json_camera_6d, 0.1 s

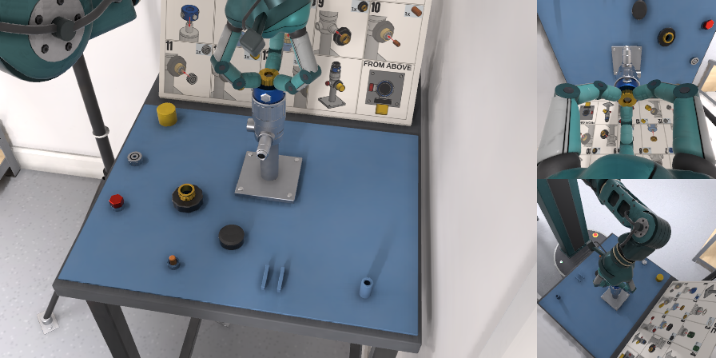R 2 -119 700, 1 67 74, -76 -48 44, 19, tips 0 -17 135, 17 10 136, -15 9 135. Base. Camera 613, -1 -67 -74
{"arm": {"position": [0.002, -0.119, 0.700], "rotation": [-0.651, 0.567, -0.505, -0.759, -0.482, 0.438], "gripper": 0.019, "thumb": [0.000, -0.017, 0.135], "index": [0.017, 0.010, 0.136], "middle": [-0.015, 0.009, 0.135]}, "base": [0.000, 0.000, 0.000]}

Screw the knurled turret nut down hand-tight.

{"arm": {"position": [0.001, -0.121, 0.701], "rotation": [-0.896, 0.335, -0.292, -0.444, -0.665, 0.600], "gripper": 0.005, "thumb": [0.000, -0.010, 0.130], "index": [0.004, 0.002, 0.127], "middle": [-0.002, 0.002, 0.126]}, "base": [0.000, 0.000, 0.000]}
